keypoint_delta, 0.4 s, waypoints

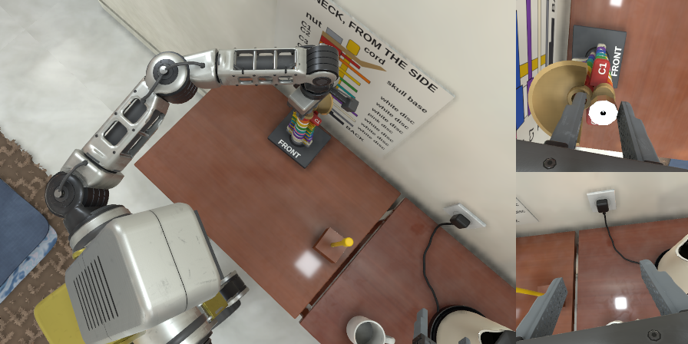R 352 760 -129, 39 73 56, 82 0 -57, 80. L 121 850 356, 0 100 0, -73 0 -69, 35. Base. Camera 1117, 0 97 23, 100 0 0

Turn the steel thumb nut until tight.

R500500499 L500500500513499509487500492
